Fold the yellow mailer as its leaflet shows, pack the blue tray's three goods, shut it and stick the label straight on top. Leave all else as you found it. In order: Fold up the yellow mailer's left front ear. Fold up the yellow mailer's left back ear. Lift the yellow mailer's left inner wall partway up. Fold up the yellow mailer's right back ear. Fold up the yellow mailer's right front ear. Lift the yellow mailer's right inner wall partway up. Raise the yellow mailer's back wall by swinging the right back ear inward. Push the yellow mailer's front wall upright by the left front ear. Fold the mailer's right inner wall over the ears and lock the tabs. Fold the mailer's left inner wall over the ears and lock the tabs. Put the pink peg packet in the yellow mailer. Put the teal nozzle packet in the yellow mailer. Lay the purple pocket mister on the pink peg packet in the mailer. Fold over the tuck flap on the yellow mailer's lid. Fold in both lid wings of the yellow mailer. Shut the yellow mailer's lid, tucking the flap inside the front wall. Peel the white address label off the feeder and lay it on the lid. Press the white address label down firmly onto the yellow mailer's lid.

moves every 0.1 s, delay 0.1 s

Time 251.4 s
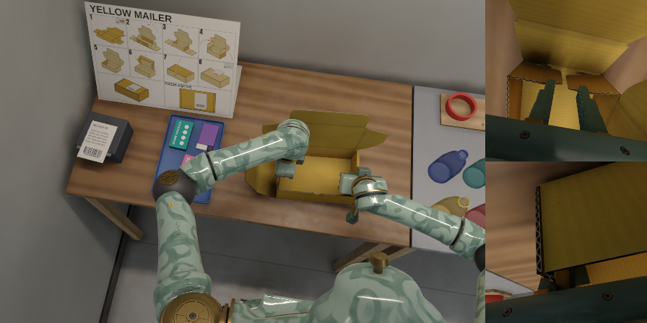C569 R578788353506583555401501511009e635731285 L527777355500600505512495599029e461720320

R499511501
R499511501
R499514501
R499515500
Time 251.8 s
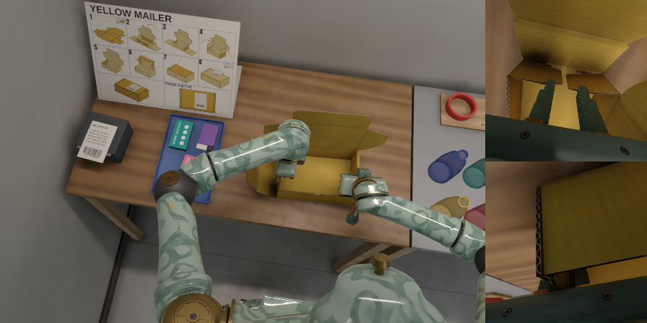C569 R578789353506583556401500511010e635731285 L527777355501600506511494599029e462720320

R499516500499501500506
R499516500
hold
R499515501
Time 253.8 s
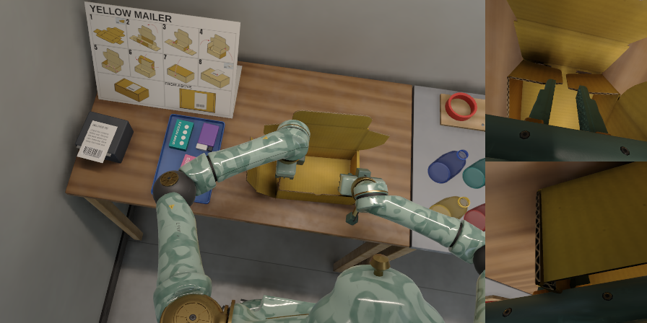C569 R578790353506584554401499511010e635732285 L527777354501600506511494599029e462721320

R499518502
hold
R499519502
hold
R499519502
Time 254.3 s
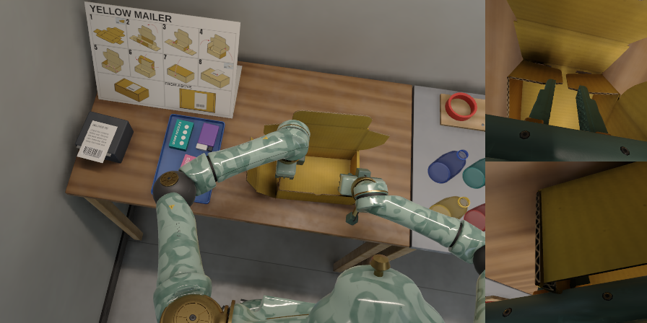C569 R578790353506584554401499511010e635732285 L527777354501600506511494599029e462721320

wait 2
R500519501
R501520501
R502520501
hold
R502520501
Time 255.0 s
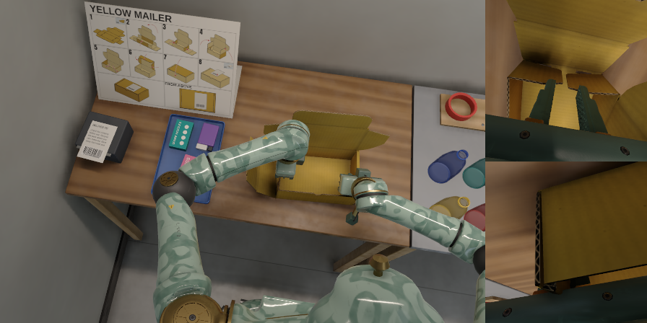C569 R578790353505584553401499511009e635732285 L527777354501600506511494599029e462721320

hold
hold
R503519501505500499500
R503519502507500499500
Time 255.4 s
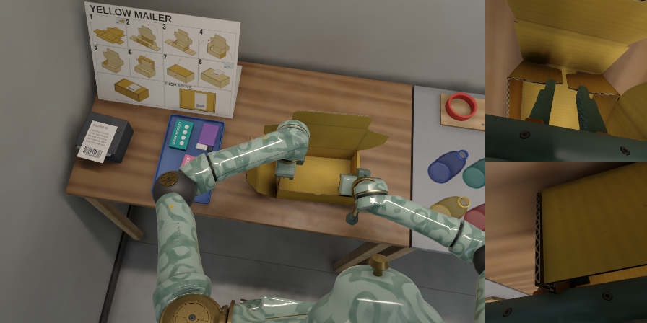C569 R578790353505584553401499511009e635732285 L527777354501600506511494599029e462721320

R504519503508500499500
R504518503510500498500
hold
hold
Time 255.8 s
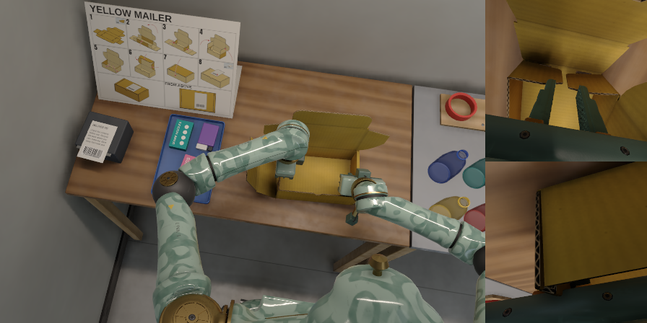C569 R578790353506583556401499511010e635732284 L527777355501600506511494599029e462721320

hold
L499510499498499500503
L499510499497498500504
L499510498496498501500
L499510498496498501500
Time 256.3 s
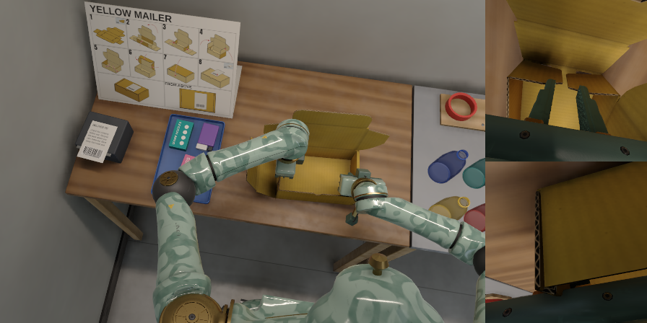C569 R578790353506583556401499511010e635732284 L527777355501600505510495599030e462720320

L499510498496499501500
hold
hold
R504514500502501499500 L495489498499492499497
